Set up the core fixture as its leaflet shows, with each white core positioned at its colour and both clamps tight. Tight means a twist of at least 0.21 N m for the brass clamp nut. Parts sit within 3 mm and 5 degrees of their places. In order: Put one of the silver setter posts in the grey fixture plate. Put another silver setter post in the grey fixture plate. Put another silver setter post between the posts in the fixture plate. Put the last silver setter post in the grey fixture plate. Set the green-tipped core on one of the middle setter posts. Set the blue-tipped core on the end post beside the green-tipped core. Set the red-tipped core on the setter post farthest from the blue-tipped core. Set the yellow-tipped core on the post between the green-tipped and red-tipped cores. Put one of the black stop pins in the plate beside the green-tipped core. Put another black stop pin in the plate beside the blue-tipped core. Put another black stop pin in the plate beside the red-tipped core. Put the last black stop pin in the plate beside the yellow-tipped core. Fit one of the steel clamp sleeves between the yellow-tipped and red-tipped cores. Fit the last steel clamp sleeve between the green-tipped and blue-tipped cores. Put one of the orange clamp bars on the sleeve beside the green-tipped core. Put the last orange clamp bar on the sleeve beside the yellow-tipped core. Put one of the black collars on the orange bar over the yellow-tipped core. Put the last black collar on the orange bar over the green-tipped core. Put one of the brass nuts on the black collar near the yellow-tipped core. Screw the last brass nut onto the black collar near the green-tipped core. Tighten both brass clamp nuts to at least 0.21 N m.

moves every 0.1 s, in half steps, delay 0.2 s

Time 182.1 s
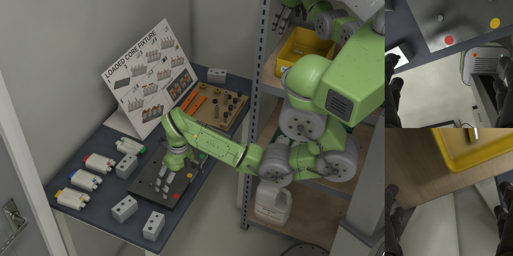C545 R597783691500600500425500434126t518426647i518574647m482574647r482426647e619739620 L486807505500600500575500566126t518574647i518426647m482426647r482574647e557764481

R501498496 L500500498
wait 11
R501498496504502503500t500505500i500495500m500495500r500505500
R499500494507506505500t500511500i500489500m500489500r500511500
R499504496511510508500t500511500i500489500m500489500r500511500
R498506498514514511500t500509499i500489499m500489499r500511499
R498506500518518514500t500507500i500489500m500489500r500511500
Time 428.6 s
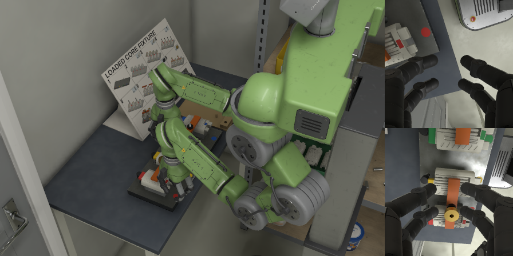C545 R477797547500600500595500468031t518477646i518523646m482523647r482477647e550757537 L483806495500600499574499433029t519522646i518478646m482478646r482522646e539759444

R538522619502470500500 L483486558500416502500
R538522619502472500500 L483486558500418502500e464492542
R537524619502472500500 L483486558502418502500e466496542
R536524621502470500500e500502520 L483486558502418500500e467486543
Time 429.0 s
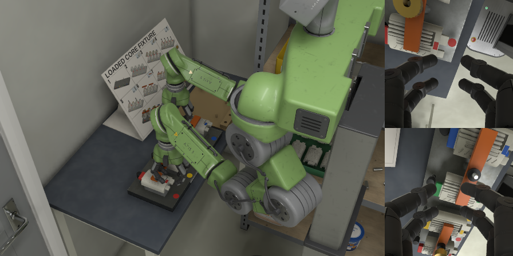C545 R483802569500600499599500486031t518477646i518523646m482523647r482477647e554758544 L479804506501600499598499480029t519522646i518477646m482477647r482522646e531754451

R536522621502470500500 L481486555502418500500e467484545
R536524621502472498500 L483488556500418502500e469490545
R536522621502472500500e488484555 L484490552500424502500e483498527
R536520621502470500500e494488531 L486494544502436502500e477486534
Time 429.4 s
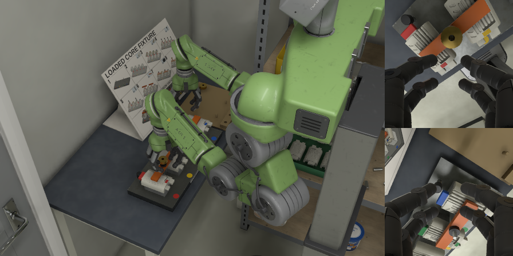C545 R492808598500600499599500510031t518477646i518523646m482523647r482477647e554757553 L475801520501600499589500545029t519522646i518477646m482477647r482522646e524751461

R536522621502470500500e486484564 L490502531502452500500
R536522621502470500500e484478572 L497512518502472500500
R535520618502472500500 L499514506502486500500e497500506
R535522618504472501500 Le498492502
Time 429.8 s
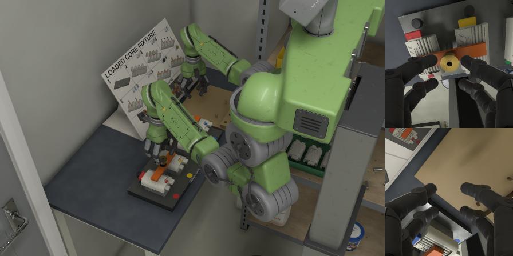C545 R499813624500600498595500531031t518477646i518523646m482523647r482477647e551754565 L472801529500600499563500578029t519522646i518477646m482477647r482522646e519749468

R532528610504474501500
R527538593504476501500
R519544563504484501500
R509544530
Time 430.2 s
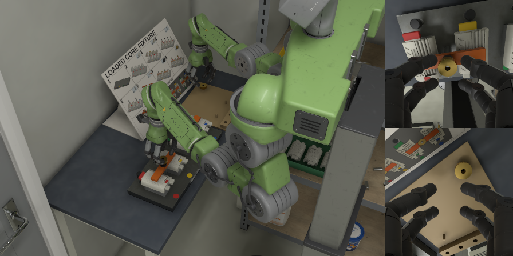C545 R506820648501600498587500549031t518477646i518523646m482523647r482477647e548748583 L472803530500600500560500580029t519522646i518477646m482477647r482522646e519748469

R501532506
hold
hold
hold
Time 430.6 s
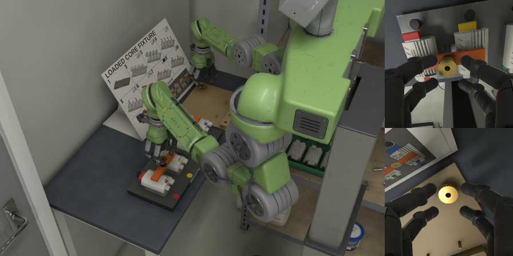C545 R508828655501600499584500554031t518477646i518523646m482523647r482477647e547746591 L472803530500600500560500580029t519522646i518477646m482477647r482522646e519748469

hold
R500498498500498502500
R500500498t500503500i500498500m500497500r500503500 L502502498t500498500i500502500m500503500r500498500
R502512498500500500500t500505500i500495500m500495500r500505500 L503512496t500496500i500504500m500505500r500496500
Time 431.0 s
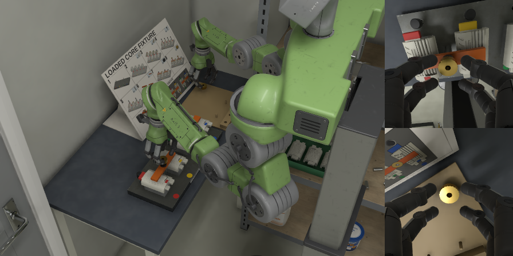C545 R508828655500600500584500554031t518477646i518523646m482523647r482477647e547746590 L472803530500600500560500580029t519522646i518477646m482477647r482522646e519748469

R502524498m500495500r500505500 L501522494i500504500
R503524496t500505500i500495500m500495500r500505500 L501526494t500495499i500509498m500509497r500492498
R501518496t500505500i500495500m500495500r500505500 L500524498t500499500i500501500m500501500r500499500
R501510496t500505500i500495500m500495500r500505500 L500516498t500496499i500506498m500507498r500494498
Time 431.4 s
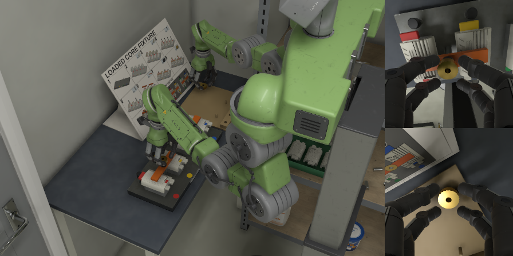C545 R508831655500600499584500554023t518481646i518520646m482519647r482481647e546746591 L472805529500600500560500580023t519519646i518480646m482481647r482519646e519749468

Rt500505500i500495500m500495500r500505500 Lt500501501i500498501m500497501r500502501
R503498496t500505500i500495500m500495500r500505500 Lm500497501
Rt500505500i500495500m500495500r500505500 Lm500496501
Rt500505500i500495500m500499500r500503500
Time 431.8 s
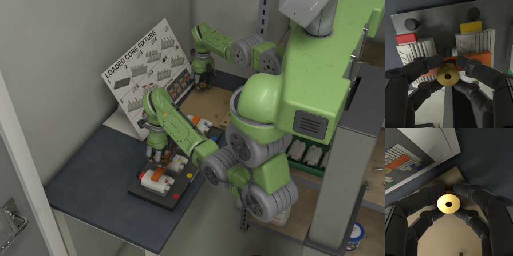C545 R508834655500600499584500554010t518488646i518514646m482513647r482487647e546746592 L472809530500600500560500580016t519517646i518484646m482485646r482516645e519751468

Rt500505500i500498500r500500499
Rt500502499m500497499r500503499
Rt500504498i500493497m500491497r500508497
Rt500508495i500487494m500486494r500514494
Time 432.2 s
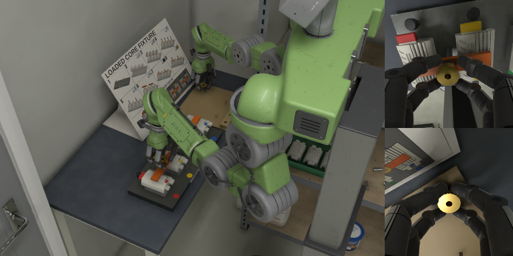C545 R508834655500600500584500554003t519492647i518511647m482512647r482489647e546746592 L472809530500600500560500580019t519518647i518483646m482482646r482518646e519751468

R501496496t500510495i500484493m500483493r500516493
R501486496
R501472494i500487494m500487494
R499454484500498500500
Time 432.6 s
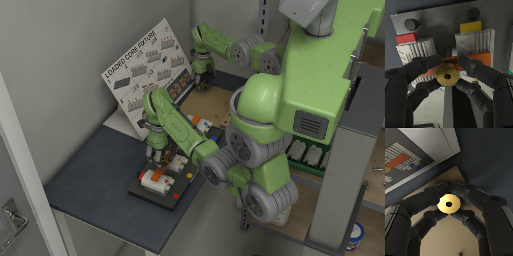C545 R508834655500600499584500554000t519494645i518508646m482508646r482492646e546746592 L472809530500600500560500580019t519518647i518482646m482482646r482518646e519751468

R497440463500496500500
R489442429500490500500
R483452395500486500500
R481458376500486500500
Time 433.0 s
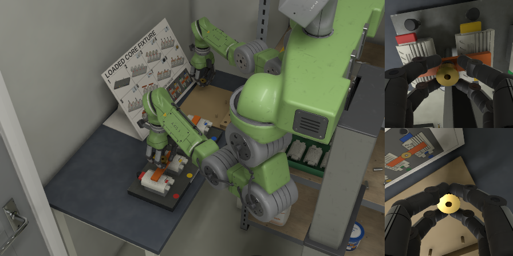C545 R507826652500600500583500555000t520494645i518508646m482508646r482492646e548748587 L472809530500600500560500580019t519518647i518482646m482482646r482518646e519751468

R480460370498484500500
R480464370496484497500
R479466372496484497500
R479466372498484500500
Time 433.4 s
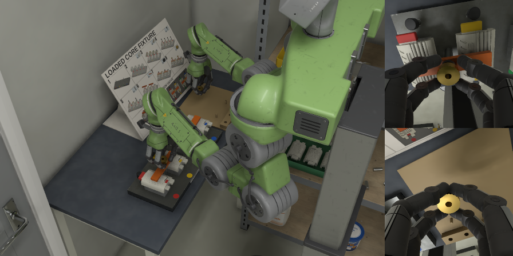C545 R504816628499600501577500564000t520494645i518508646m482508646r482492646e553754568 L472809529500600500560500580019t519518647i518482646m482482646r482518646e519751468

R479464372498484500500
R480464370496484499500
R479466372496484497500
R481472384498486498500
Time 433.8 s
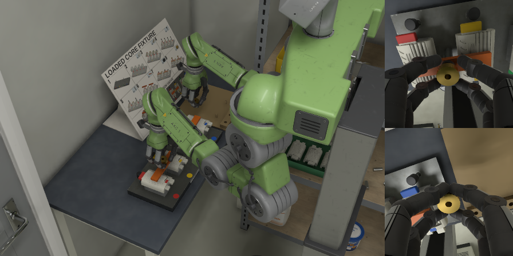C545 R499809602499600501569500572000t520494645i518508646m482508646r482492646e559755552 L472809530500600500560500580019t519518647i518482646m482482646r482518646e519751468

R485480406498488500500
R490496435
R495508462498496500500
R499508484
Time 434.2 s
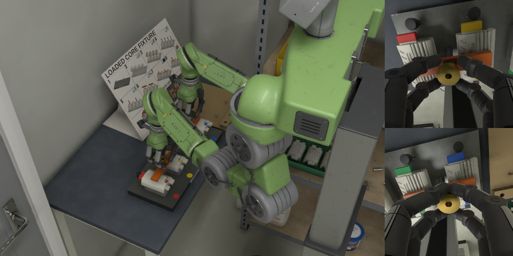C545 R495803577499600501561500579000t520494645i518508646m482508646r482492646e563754543 L472809529500600500560500580019t519518647i518482646m482482646r482518646e519751468

R501502494
hold
hold
hold
hold
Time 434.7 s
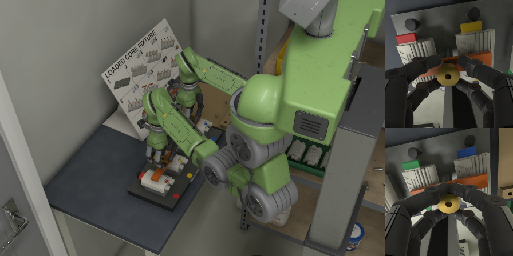C545 R495804574500600500560500580000t520494645i518508646m482508646r482492646e564755542 L472809529500600500560500580019t519518647i518482646m482482646r482518646e519751468

R500498498
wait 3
R500500498
R500504498
R500508500
R500508500
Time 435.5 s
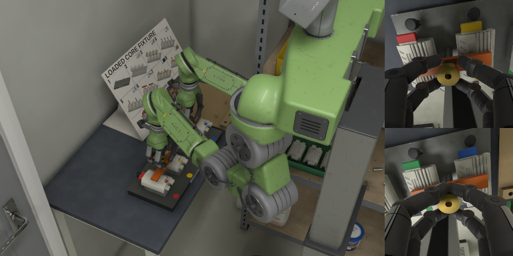C545 R494805574500600500560500580000t520494645i518508646m482508646r482492646e564755542 L472809529500600500560500580019t519518647i518482646m482482646r482518646e519751468

R500508498
R500508498
R502508498
R502508498
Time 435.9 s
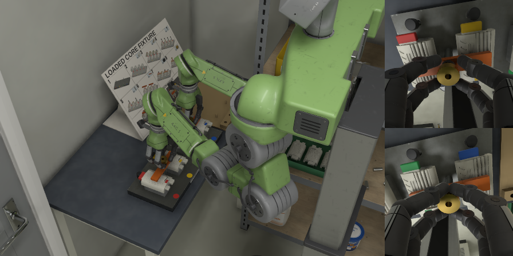C545 R494807574500600500560500580000t520494645i518508646m482508646r482492646e564756542 L472809529500600500560500580019t519518647i518482646m482482646r482518646e519751468

R502510498
R502498498
hold
hold
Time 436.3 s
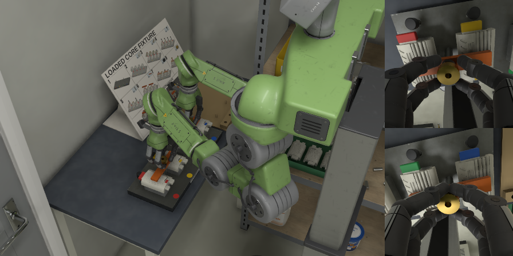C545 R494807574499600500560500580000t520494645i518507645m482507645r482492646e564757542 L472809529500600500560500580019t519518647i518482646m482482646r482518646e519751468

hold
hold
hold
hold
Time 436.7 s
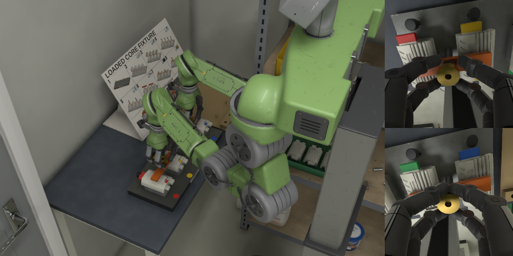C545 R494807574500600500560500580000t520494645i518507645m482507645r482492646e564756542 L472809529500600500560500580019t519518647i518482646m482482646r482518646e519751468

R502496500
R502494500
hold
R502498498
R502502498
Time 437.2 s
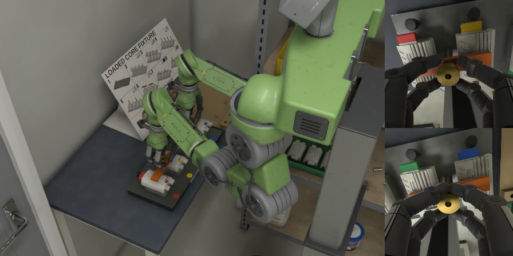C545 R494807574500600500560500580000t520494645i518507645m482507645r482492646e564756542 L472809529500600500560500580019t519518647i518482646m482482646r482518646e519751468

R502504498
R502506498
R502506498
R502508498
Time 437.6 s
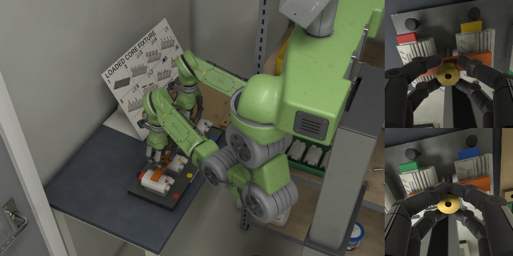C545 R494807574500600500560500580000t520494645i518507645m482507645r482492646e564757542 L472809529500600500560500580019t519518647i518482646m482482646r482518646e519751468

R500504498
R500502498
R500498500500500500500
hold
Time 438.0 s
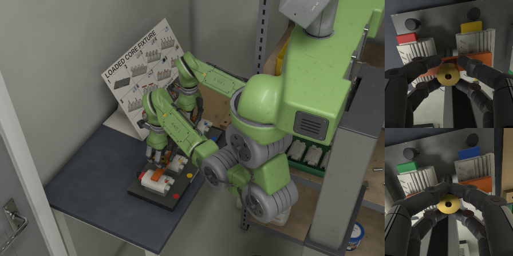C545 R495809574500600500560500580000t520494645i518507645m482507645r482492646e564757542 L472809529500600500560500580019t519518647i518482646m482482646r482518646e519751468

hold
R500498500500506500500t499509495i500485493m500485493r500517492 Lt500497500i500502500m500503500r500498500
R500498500500514500500t499512493i500481490m500481490r500521489 L500498498500502500500t500495500i500504500m500505500r500496500
R500498500500528500500t499513494 L502498498500504500500t500495500i500504500
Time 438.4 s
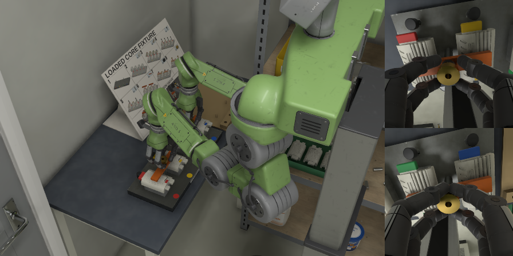C545 R495809574500600500560500580000t520494645i518507645m482507645r482492646e564757542 L472809529500600500560500580019t519518647i518482646m482482646r482518646e519751468

R500498498500544500500i500481490m500480490r500521489 L502500500500506500500t500495500i500504500m500505500r500496500
R500498500500566500500 L500500500500510500500t500495500i500504500m500505500r500496500
R500498500500586500500t498512494 L500500498500514500500t500495500i500505500m500505500r500496500
R500498500502600500500 L500498498500524500500t500495500i500505500m500506500r500496500
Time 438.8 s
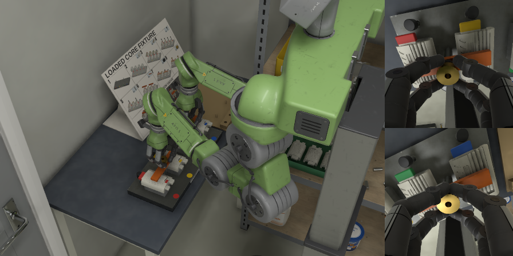C545 R495809574500600500578500562000t520496645i518507645m482507645r482493645e564758542 L472809529500600500563500578009t519512647i518487646m482487647r482513646e519751468

R500498500502606498500 L502498498500538500500t500494500i500501500m500506500r500501500
R500498500500608500500 L502500500500560500500m500507500r500501500
R500498500500608500500 L502500500502578500500t499496498i500507498m500507497r500494498
R500498500500610500500 L500500500502596500500t499491495i500516493m500515492r500484494
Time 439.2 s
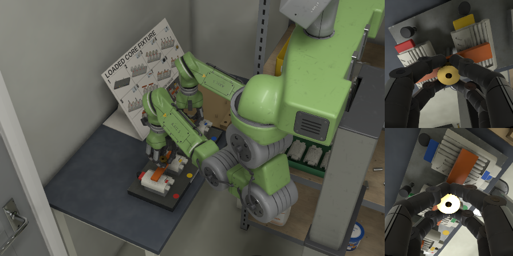C545 R495809574500600500600500495000t520496645i518507645m482507646r482493645e563761542 L472809529500600500579500562003t519507648i518488647m482490648r482512647e519751469

R500500500500610500500 L500500500500606500500t499486491i500523488m500522487r500477489
R500498500500610500500e496508501 L502500500500610500500t499485492i500522488m500522487r500478489e497520504
R502498500500610498500m500480489 L502498500500612500500i500522488m500522488r500479489
R502498500500610498500 L504496501500612500500i500520490
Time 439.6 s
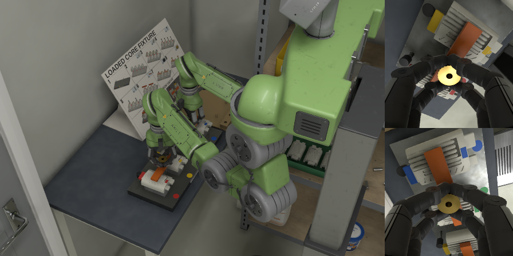C545 R494809574500600500567500426000t520496645i518507645m482507646r482494645e563765543 L472809529500600500600500496000t520502645i518494645m482494646r482507645e519754469

R502500500500610500500 L504496501500612500500
R502498500500610500500 L504496501500612498500i500521489
R502498500500610500500i500480489r500521489 L502498498500614498500
R502500500500610500500 L502498498500612500500
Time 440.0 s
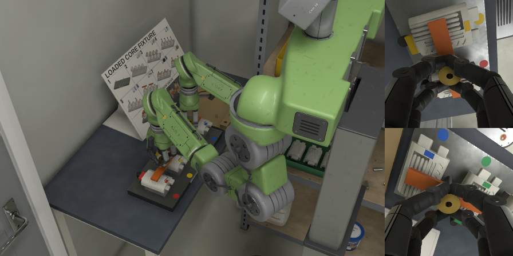C545 R494809574500600500495500400000t520496645i518507645m482507645r482494645e562767543 L472809529500600500566500425000t521500644i518493646m482495646r482507645e519757469

R502500500500608500500e496504501 L502498498500612500500
R502498500500608498500 L502498498500612500500
R502498500500610498500e498498502 L502498498500612500500
R502500500500610500500 L502498498500612500500
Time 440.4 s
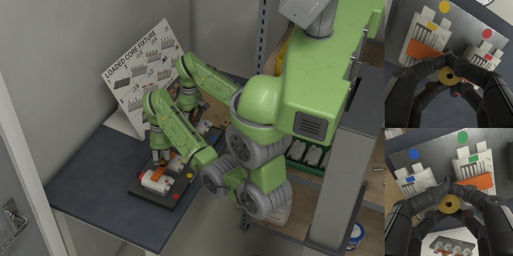C545 R494809574500600500426500433000t520496645i518507645m482507645r482494645e561770543 L472809529500600500490500400000t521500644i518494646m482495645r482507645e518760469

R502500500500608500500e500496500 L500498498500612500500e495522505
R502498500500608500500 L500498498500612500500
R502500500500608500500e502496500 L500496498500612500500
R502500500500610500500 L500498498500612500500
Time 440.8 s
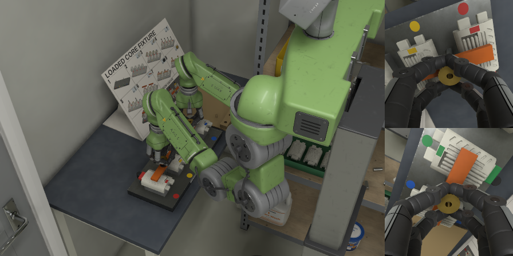C545 R494809574500600500400500506000t520496645i518507645m482507645r482494645e561770543 L472809529500600500421500439000t521500644i518493646m482495645r482507645e518764470

R502498498500610498500 L500498498500612500500
R502500498500608498500 L498498498500610500500
R502500498500604500500 L498498500500612500500
R502498498500584500500 L500496500502612500500
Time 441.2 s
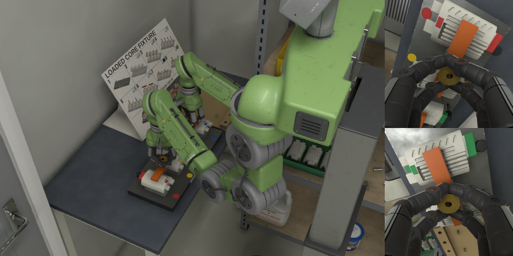C545 R494809574501600500434501575000t520496645i518507645m482507645r482494646e561771544 L472809529500600500401500515000t521500644i518493646m482495645r482507645e517767470

R500500498500560500500 L500496500502612500500
R500500498500530500500 L500498500500612500500i500522488
R500498498500510500500i500480490 L500498500500606502500
L500498500502586500500
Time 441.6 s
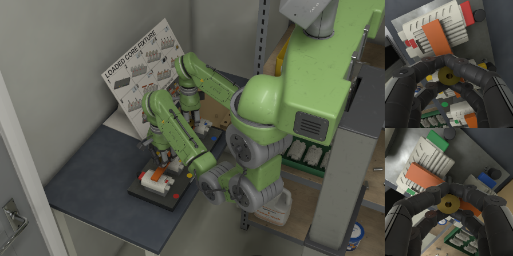C545 R495809574500600500483500599000t520496645i518507645m482506645r482494645e560773544 L472809529501600500443500582000t521500644i518493646m482495646r482507645e517769471

L500496500502560500500
L500496500500530500500
L500498502500510500500
Lt498490494
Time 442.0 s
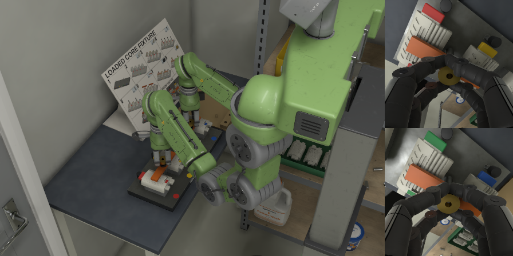C545 R495809574500600500485500599000t520496645i518507645m482506645r482494646e560773544 L472809529500600500493500600000t521500644i518493646m482495646r482507645e517771471

hold
L500500498500500500500
hold
hold
hold
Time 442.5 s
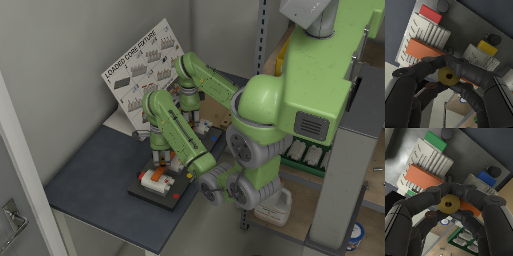C545 R495809574500600500484500599000t520496645i518507645m482506645r482494646e560773544 L472809529500600500498500600000t521500644i518493646m482495645r482507645e516771471

L500500498500500500500
hold
Li500521488
Lt498491494
Ri500481490 Lt499492494i500520488
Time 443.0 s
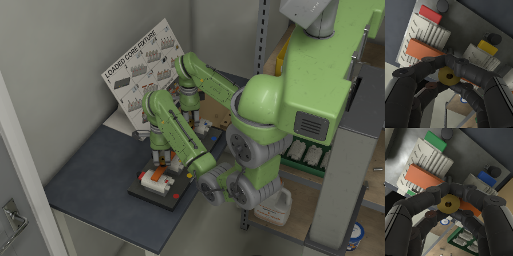C545 R495809574500600500484500599000t520496645i518507645m482506645r482494646e560773544 L472809529500600499499501600000t521500644i518493646m482495645r482507645e516771471

R500500498500498500500t499508495i500484492m500483492r500518491 L500498500500496500500t499495496i500516491m500516491r500484492
R500500498500496500500t499499498i500495497m500494497r500506496 L500496502502492500500t499505500i500503497m500504497r500495497
R500500498500492500500t499490501i500507501m500506501r500495501 L500496502502488500500t499516502i500490501m500492500r500506500
R500500498500486500500t499488502i500511502m500509501r500492501 L500496502502482500500t499519503i500486503m500489501r500510501
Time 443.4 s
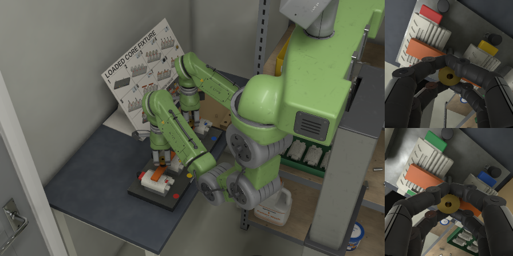C545 R495809574500600500483500599000t520495645i518507645m482507645r482493646e560773544 L472809529500600499498501600000t521501643i518494645m482495646r482507645e516771472

R500498498500470500500t499488502i500511502m500509501r500492501 L500496502500468500500t499517503i500486503m500489501r500511502
R500498498500450500500t499494501i500508501m500508501r500492501 L500498498500448500500t498507501m500492501r500508502
R502500498500424500500t499499500i500502500m500502500r500496500 L503500496500424500500t499500500i500498500m500497500r500502501
R502500498500400502500t500502500i500499500r500499500e507482497 L503500496500402500500t499497500i500502499m500501500r500499500e502496498
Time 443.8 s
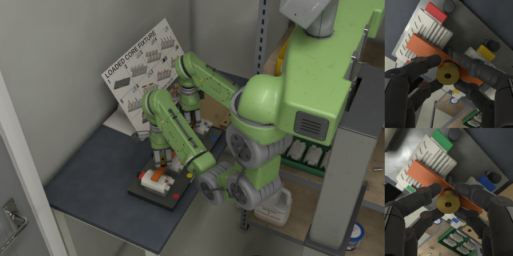C545 R494809574500600500467501595018t519482646i518517647m482515646r482485647e560773544 L471809529500600500480500598023t520520646i518481647m482484646r482516646e516771472

R504498499500386502500t500502500r500502500 L504498499500390500500
R502498498500382502500i500498500m500499500 L502498498500386502500t500498501i500503500m500502500
R502498498500382500500t500501500 L502500498500384500500i500502500r500499500
R500498498502380500500 L500498500500384500500t500499500i500502500
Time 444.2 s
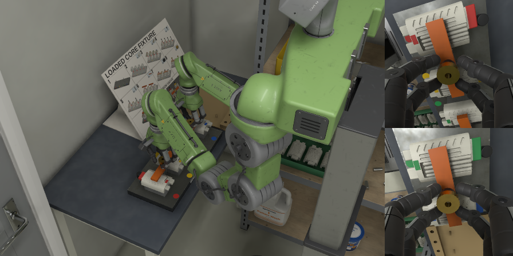C545 R494809574500600499418500558018t519483646i518517647m482516646r482483647e561770543 L472809529501600500427500569021t518518646i518481647m482483646r482517647e517769471

R500498498500380500500i500499500 L500500498500386500500t500499500r500499500
R502498498500382500500 L502500498500384500500t500499500
R502498498500382502500 L502498498500384500500t500499500
R502500498500380502500 L502498498500384500500t500499500i500501500
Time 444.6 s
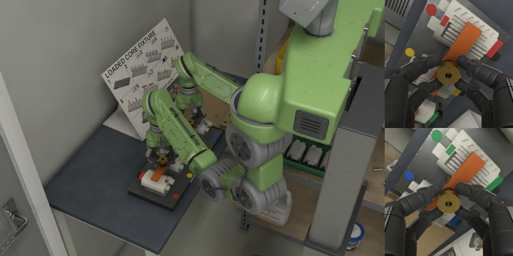C545 R494809574501600500403500474016t519484646i518516647m482516646r482485647e562767543 L472809529500600500400500492018t519517646i518483647m482484646r482516647e517766470

R502498498500382500500 L502498498500386500500
R502498498500382500500 L500498498500386500500
R500498498500380500500 L500498498500384500500
R500498498500380502500 L500500498500384500500
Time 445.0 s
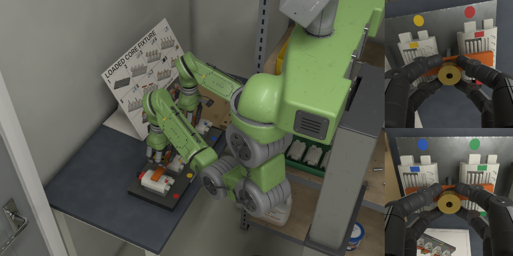C545 R495809574500600500466500406015t519484646i518515647m482516646r482485647e563763543 L472809529500600500448500414016t519516647i518484647m482484646r482516647e518762470

R500498498500382502500 L502500498500386500500
R502498498500382502500 L502498498500386500500
R502498498502380500500 L502498498500384500500
R502498498502382500500 L500498498500384500500
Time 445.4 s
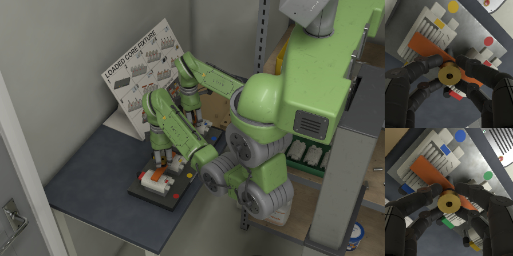C545 R494809574500600499550499413015t519484646i518515647m482516646r482485647e563760542 L472809529500600500529500404016t519516647i518484647m482484646r482516647e518758469

R502498498500382500500 L500498498500384502500
R502498498500380502500 L500498498500384502500
R500498500500380502500 L502498498500386500500
R502498498500382500500 L502500498500386500500
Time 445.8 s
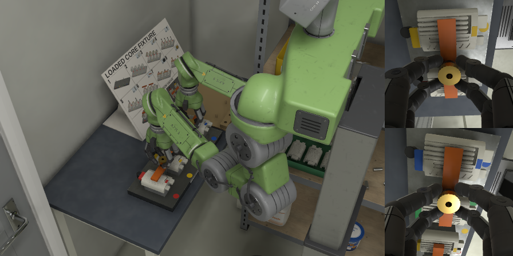C545 R495809574501600500598499482015t519484646i518515647m482516646r482485647e564756542 L472809529500600500591500458016t519516647i518484647m482484646r482516647e519754469

R502498498500382500500e500492500 L502500498500384500500e500492498
R500498498500380502500 L502498498500384502500
R500498498500380502500e500500500 L500498498500384502500
R502498498500380500500e498502500 L500498498500384500500e500490502
